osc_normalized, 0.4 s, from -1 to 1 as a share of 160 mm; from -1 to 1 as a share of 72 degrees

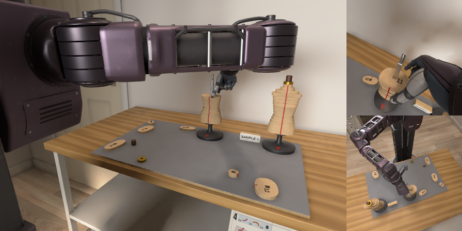R 591 -261 191, 2 38 -93, 100 -6 0, 49, tips 13 -3 104, 13 81 105, 5 37 62, -9 34 54, -19 33 47. Base. Camera -207 -421 360, 87 37 -31, 39 -92 -1

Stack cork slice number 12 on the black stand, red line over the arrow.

[-0.378, -0.444, 0.019, -0.014, 0.002, -0.283, -0.18, 0.000, 0.013, 0.000, 0.000, -0.013, 0.000, 0.000, 0.000, 0.000, 0.001, -0.006, 0.011, 0.003, -0.002, 0.019, 0.000, 0.000, 0.000]
